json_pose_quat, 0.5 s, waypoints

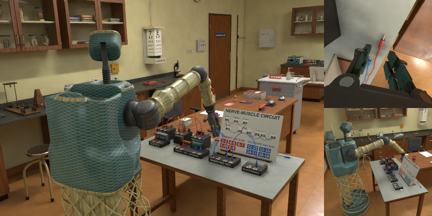R 914 -372 62, -9 -33 -94, 97 -24 -1, 45. Base. Camera -1182 -935 817, 87 43 -24, 44 -90 -4
{"arm": {"position": [0.914, -0.372, 0.062], "rotation": [0.103, 0.775, 0.608, -0.138], "gripper": 0.045}, "base": [0.000, 0.000, 0.000]}

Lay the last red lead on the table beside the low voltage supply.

{"arm": {"position": [0.915, -0.373, 0.059], "rotation": [0.106, 0.776, 0.608, -0.133]}}
